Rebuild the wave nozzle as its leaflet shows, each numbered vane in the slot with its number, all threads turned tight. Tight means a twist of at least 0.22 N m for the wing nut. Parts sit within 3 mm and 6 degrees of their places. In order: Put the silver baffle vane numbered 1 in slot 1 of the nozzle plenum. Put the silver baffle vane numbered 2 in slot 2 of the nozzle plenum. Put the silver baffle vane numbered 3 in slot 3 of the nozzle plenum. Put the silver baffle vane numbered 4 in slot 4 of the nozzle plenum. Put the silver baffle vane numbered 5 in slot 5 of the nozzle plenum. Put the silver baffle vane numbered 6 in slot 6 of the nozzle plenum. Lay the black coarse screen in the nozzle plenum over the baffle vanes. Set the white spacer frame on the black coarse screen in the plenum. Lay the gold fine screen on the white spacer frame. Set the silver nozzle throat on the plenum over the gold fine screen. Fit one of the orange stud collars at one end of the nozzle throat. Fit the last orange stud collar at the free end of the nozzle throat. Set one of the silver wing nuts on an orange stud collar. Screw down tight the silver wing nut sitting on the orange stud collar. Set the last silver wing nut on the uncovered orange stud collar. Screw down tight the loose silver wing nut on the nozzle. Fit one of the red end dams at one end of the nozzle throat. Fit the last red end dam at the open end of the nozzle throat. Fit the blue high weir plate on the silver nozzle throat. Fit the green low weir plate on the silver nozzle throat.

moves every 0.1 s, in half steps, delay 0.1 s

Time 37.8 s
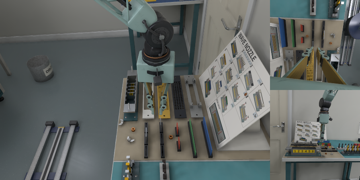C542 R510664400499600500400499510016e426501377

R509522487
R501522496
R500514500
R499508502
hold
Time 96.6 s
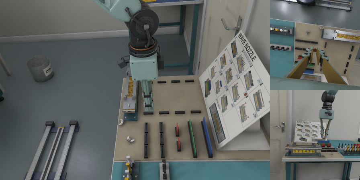C542 R493654405503600499505500600015e413484380

R423504550
R443506539
R466516523
R487524513
R498526503
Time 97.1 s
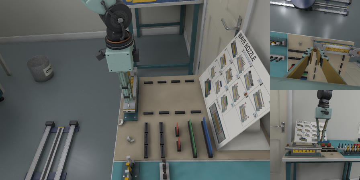C542 R480657414501600500505500600015e408482386

R500514500
R500506500
hold
R500502500
hold
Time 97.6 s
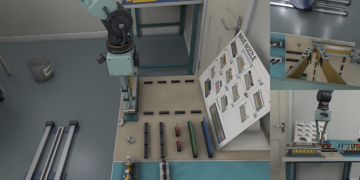C542 R480659414500600500505500600015e410483387

hold
R500506500
R500510500
R503516499
R503518499
R500520500
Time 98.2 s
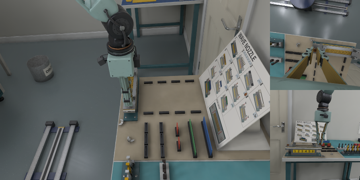C542 R480662414500600500505500600015e411485387

R500520500
R500512500
hold
hold
hold
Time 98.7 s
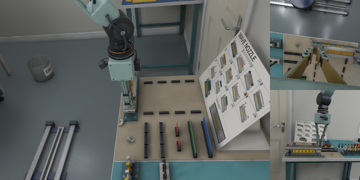C542 R480664414500600500505500600015e412487387

R500500500500500500510
R500500500500500500509
hold
hold
R500498500
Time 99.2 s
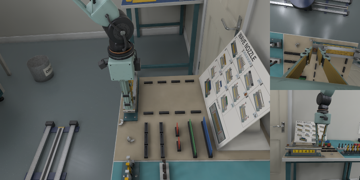C542 R480664414500600500505500600024e412487387

R500486500
R498474499500500500520
R489462495500502500500
R477462492499504502500
R452476482499508502500
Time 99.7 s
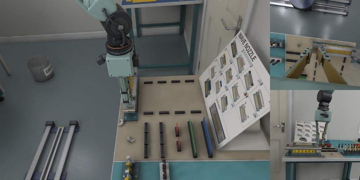C542 R477657412500600500507500600042e408482386

R435498475500512500500
R437534475500514500500
R457560481499514502500
R479578491499512502500
R494574498499510502500
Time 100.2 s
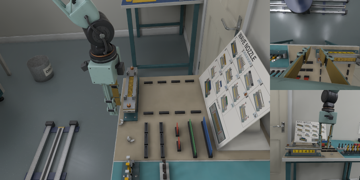C542 R466669408501600500519500598044e408481386

R498556499
R502542501
R500524500
R500512500
R500506500
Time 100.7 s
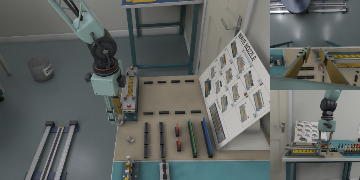C542 R466677408500600500520500598044e413488388

hold
R500502500
hold
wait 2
R500514500
R500530500
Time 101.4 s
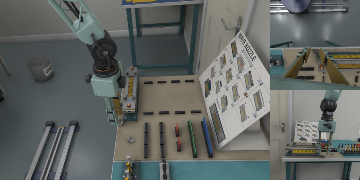C542 R466678408500600500520500598044e414489388

R502536501
R502528501
R500514500
hold
hold
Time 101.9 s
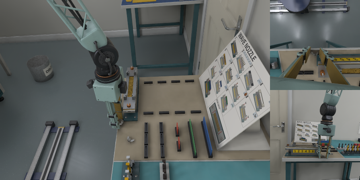C542 R466684408500600500520500598044e417494390

R500500500500500500460
R500500500500500500460
R500500500500500500460
R500500500500500500464
hold
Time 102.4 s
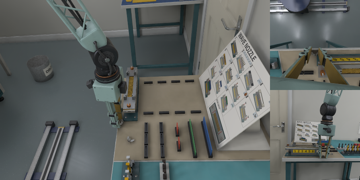C542 R466684408500600500520500598032e417494390

hold
hold
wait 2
R500486500
R500468500500498500500
R500436500498490503500
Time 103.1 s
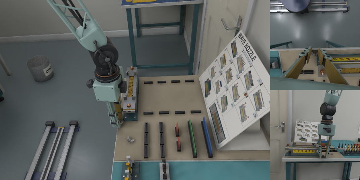C542 R466680408500600500519500598032e416492389

R499412502493476507500
R499396504482448517500
R502396511469422525500
R505412525458406530500
R508426542451398530500
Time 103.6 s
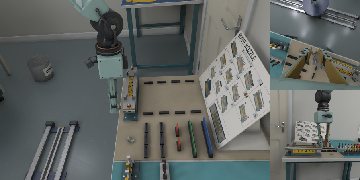C542 R466657410490598481468515594032e406484395

R512448561447400525500
R514466577443404520500
R516484590441408516500
R517494600441412513500
R518500606440416510500
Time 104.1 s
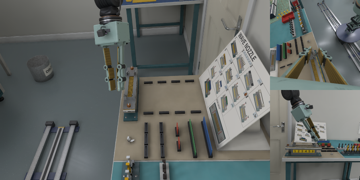C542 R470649430506578437409530528032e400500429

R517500610436416505500
R519500616432414500500
R520500624427412494500
R521500630424414488500
R521500630427420480500
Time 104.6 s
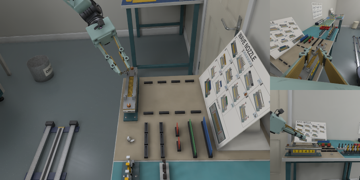C542 R476649462561530427421515441032e384526463

R519504623432430476500
R514524598450448478500
R509544566468466483500
R505548532485480490500
R503540514
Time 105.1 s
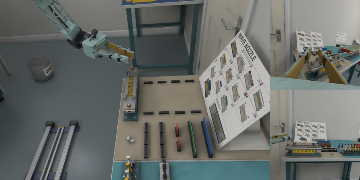C542 R479655480583500445445501417032e378552477

R501526503
R500516500
R500508500
hold
hold
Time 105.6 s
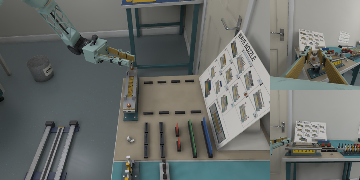C542 R479659480584500446446501416032e378555478

hold
R500502500
R500506500
R500510500498500499500
R500512500
R500512500
